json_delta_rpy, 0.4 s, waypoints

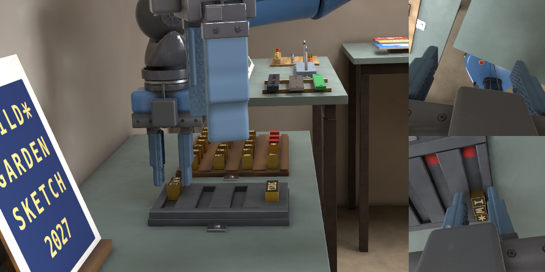R 555 -126 868, 1 0 -100, 97 -26 0, 28. L 550 265 1028, 0 0 -100, 0 -100 0, 94. Base. Camera 630 779 1125, -13 -97 -22, -99 14 -5

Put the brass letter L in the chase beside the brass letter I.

{"right": {"position": {"x": -28.0, "y": -67.0, "z": 19.1}, "rotation": {"roll": 0.0, "pitch": 0.1, "yaw": 0.0}}, "left": {"position": {"x": -0.4, "y": -0.2, "z": 0.3}}}
